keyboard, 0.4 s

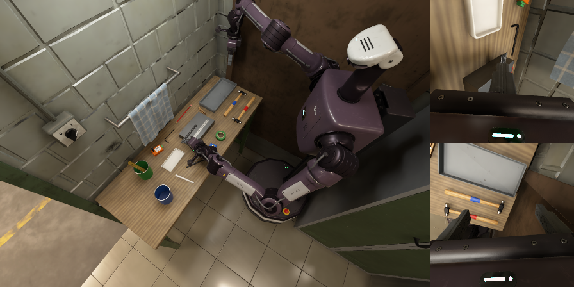R 114 732 1008, 0 100 0, 18 0 98, 110. L -130 938 542, -59 55 59, -48 -83 29, 0. Base. Camera 998, 2 87 50, 100 -3 0

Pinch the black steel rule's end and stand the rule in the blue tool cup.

R> w1 L> a2 f8 s3 z30
